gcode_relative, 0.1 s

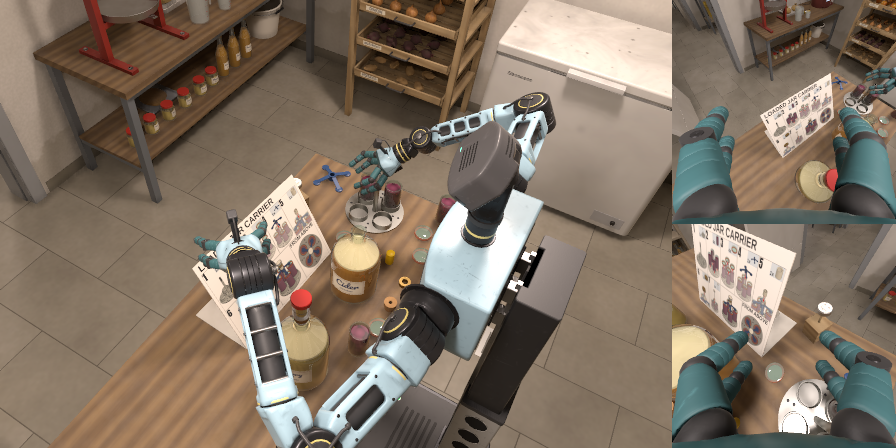R 474 -324 1016, 63 51 -59, 63 -78 0, 74, tips 19 -45 131, 19 45 131, -19 45 131, -19 -45 131. L 471 241 1306, 63 -53 -57, -64 -76 0, 112, tips 19 66 131, 19 -66 131, -19 -66 131, -19 66 131. Base. Camera -41 764 2198, 31 -57 -76, -86 -51 4

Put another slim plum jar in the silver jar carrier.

T1 G91 G1 X0.0 Y0.0 Z0.0 A-0.2 B0.0 C0.0 S73.7
